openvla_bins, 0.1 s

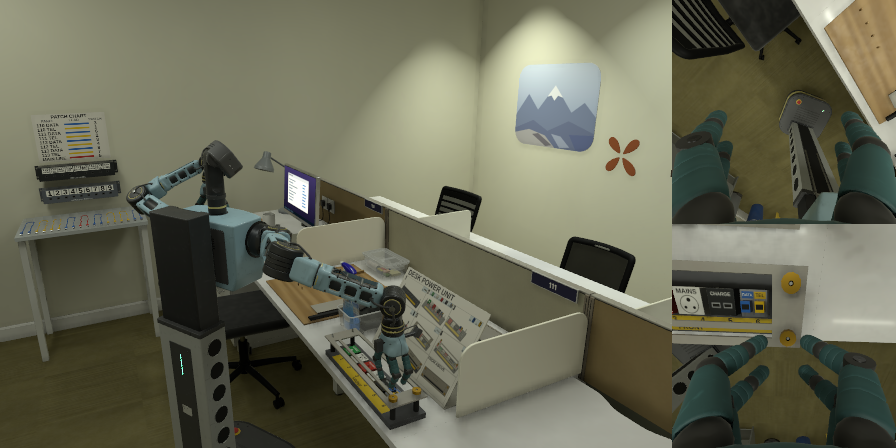R 150 409 1344, 2 96 29, 47 24 -85, 32, tips 19 -24 131, 19 24 131, -19 24 131, -19 -24 131. L -514 -44 2099, 2 96 29, 97 5 -25, 112, tips 19 66 131, 19 -66 131, -19 -66 131, -19 66 131. Base. Camera 1672, -2 -96 -28

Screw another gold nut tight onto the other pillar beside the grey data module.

129 128 129 128 128 128 73 128 128 128 128 128 128 128 128 128 128 128 128 129 128 129 128 128 128 255 128 128 128 128 128 128 128 128 128 128 128 128 128 128 128
